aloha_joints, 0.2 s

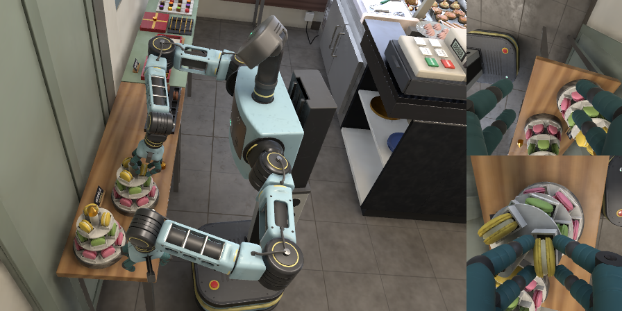R joints 97 18 -99 111 -101 85 104, 416 -1 171, 26 -5 -97, -95 18 -26, 17, tips 19 -17 131, 19 16 131, -19 18 131, -19 -16 131. L joints 104 86 -95 109 -76 93 30, 411 374 241, 2 -21 -98, 99 11 0, 63, tips 19 40 131, 19 -40 131, -19 -40 131, -19 40 131. Torso joints 692. Base. Camera 378 896 1203, -19 -66 -73, -98 16 11
[1.822, 1.505, -1.651, 1.899, -1.321, 1.620, 0.530, 0.57, 0.019, 0.040, 0.131, 0.019, -0.040, 0.131, -0.019, -0.040, 0.131, -0.019, 0.040, 0.131, 1.697, 0.310, -1.730, 1.929, -1.761, 1.477, 1.819, 0.15, 0.019, -0.017, 0.131, 0.019, 0.016, 0.131, -0.019, 0.018, 0.131, -0.019, -0.016, 0.131, 0.692, 0.000, 0.000, 0.000]

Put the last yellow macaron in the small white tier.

[1.822, 1.505, -1.651, 1.899, -1.321, 1.620, 0.530, 0.57, 0.019, 0.040, 0.131, 0.019, -0.040, 0.131, -0.019, -0.040, 0.131, -0.019, 0.040, 0.131, 1.696, 0.309, -1.731, 1.928, -1.762, 1.477, 1.819, 0.12, 0.019, -0.016, 0.131, 0.019, 0.015, 0.131, -0.019, 0.017, 0.131, -0.019, -0.015, 0.131, 0.692, 0.000, 0.000, 0.000]
